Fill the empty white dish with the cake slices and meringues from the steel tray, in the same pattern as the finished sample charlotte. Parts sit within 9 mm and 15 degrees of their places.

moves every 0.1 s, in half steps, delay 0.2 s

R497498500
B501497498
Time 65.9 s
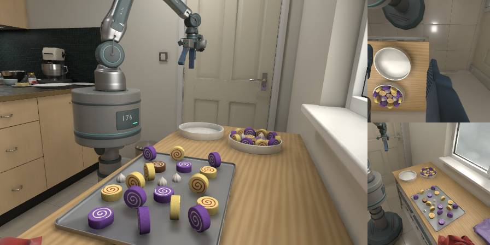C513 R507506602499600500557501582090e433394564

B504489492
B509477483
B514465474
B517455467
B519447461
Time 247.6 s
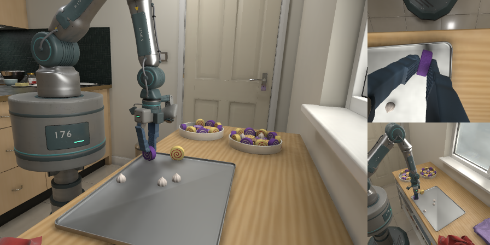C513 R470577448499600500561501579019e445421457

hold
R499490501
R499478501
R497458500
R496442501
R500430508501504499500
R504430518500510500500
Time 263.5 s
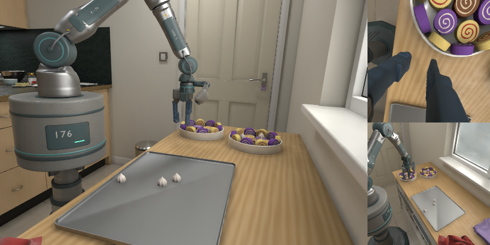C513 R501566502500600501595500468034e449422493

R493498363
R493496363
R493496363
R493496363497502500500
R491498361
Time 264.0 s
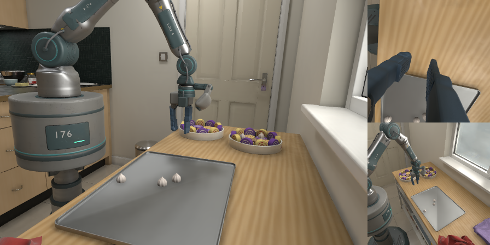C513 R500566466500600501595500468034e448421472

R493498360
R494498361
R493504363
R493508366500502500500
R494512381
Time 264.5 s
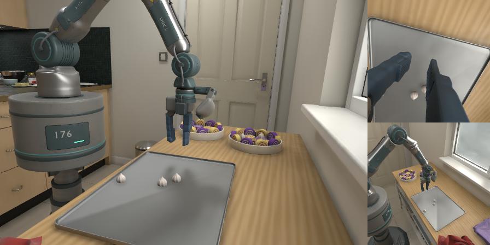C513 R498567431500600501594500467034e446425452

R496510402
R496508434
R496504456
R499500479497500500500
R499498493
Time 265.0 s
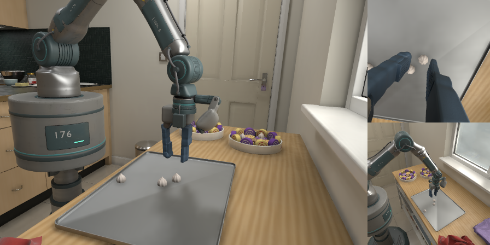C513 R498570408499600501594501466034e445432439

hold
hold
R497516500
R499536499
R499552499
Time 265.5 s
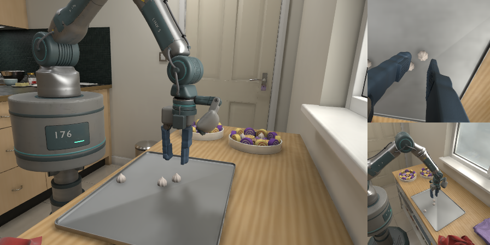C513 R498571407499600500594501466034e446433438

R499550499
R493540501
R492524503
R492512503
R492508503499500499493
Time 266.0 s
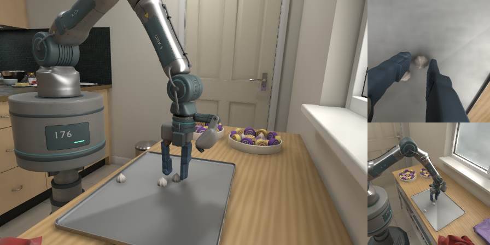C513 R497583407499600501594501466034e450440436

R494506503
R496506501
hold
hold
hold
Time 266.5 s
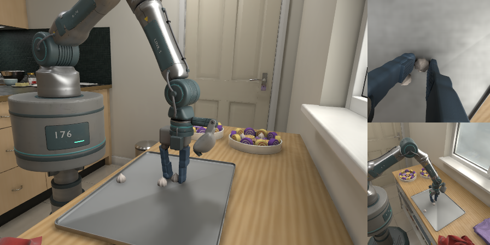C513 R496585407500600500594500466027e450441435

hold
hold
R499498501500500500497
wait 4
R497498500
hold
hold
